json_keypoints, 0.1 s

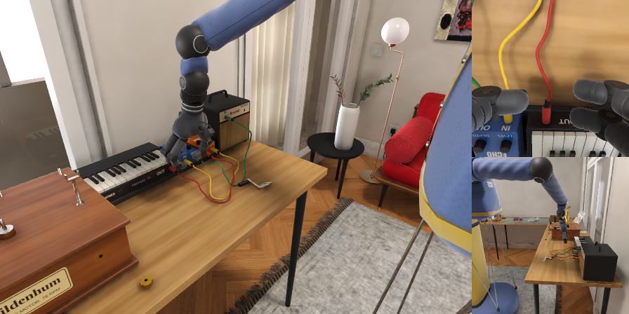R 783 -99 885, 18 1 -98, 11 99 3, 41, tips 0 -32 158, 15 31 160, -15 31 160. Base. Camera 172 487 1355, 52 -71 -48, -81 -59 0
{"arm": {"points": [760.7, -100.0, 1002.4, 779.4, -128.6, 883.5, 786.3, -68.4, 885.5], "thumb": [0.0, -32.5, 158.2], "index": [15.2, 30.5, 159.9], "middle": [-15.2, 30.7, 159.7]}, "base": [0.0, 0.0, 0.000]}

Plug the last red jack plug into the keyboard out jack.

{"arm": {"points": [706.9, -99.3, 1018.1, 737.3, -123.2, 900.5, 743.9, -62.8, 905.7], "thumb": [0.0, -32.4, 158.2], "index": [15.2, 31.0, 159.8], "middle": [-15.2, 30.5, 159.7]}, "base": [0.2, 0.0, 0.000]}
